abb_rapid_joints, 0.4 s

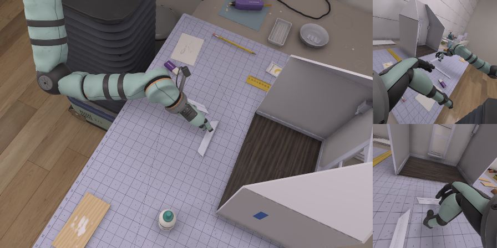R joints 17 35 -6 105 47 -73 76, 535 -285 43, 20 43 -88, 90 -43 -1, 22, tips 14 15 91, 14 63 91, 5 37 62. L joints 29 55 -30 133 99 -54 62, 336 48 203, -46 -72 -51, -86 51 5, 81, tips 13 10 103, 18 -89 104, 3 -89 105. Torso joints 227. Camera 595 -707 834, -11 44 -89, 90 42 10
T_ROB_R: MoveAbsJ [16.7,34.8,-6.3,105.1,47.2,-73.5,76.1], vmax, fine, tool0;
T_ROB_R: g_MoveTo 22.1;
T_ROB_R: Set_thumb [13.6,15.3,90.5];
T_ROB_R: Set_index [13.6,63.2,91.0];
T_ROB_R: Set_middle [5.2,36.7,61.9];
T_ROB_L: MoveAbsJ [29.1,54.9,-29.9,133.1,98.6,-53.9,62.3], vmax, fine, tool0;
T_ROB_L: g_MoveTo 80.6;
T_ROB_L: Set_thumb [12.7,10.2,103.3];
T_ROB_L: Set_index [17.8,-89.0,104.3];
T_ROB_L: Set_middle [3.4,-89.4,105.3];
Set_torso [226.8];

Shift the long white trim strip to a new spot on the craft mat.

T_ROB_R: MoveAbsJ [12.0,22.6,-6.7,115.2,28.5,-88.4,97.2], vmax, fine, tool0;
T_ROB_R: Set_thumb [14.2,15.0,90.5];
T_ROB_R: Set_index [13.6,63.3,91.0];
T_ROB_R: Set_middle [5.2,36.7,61.7];
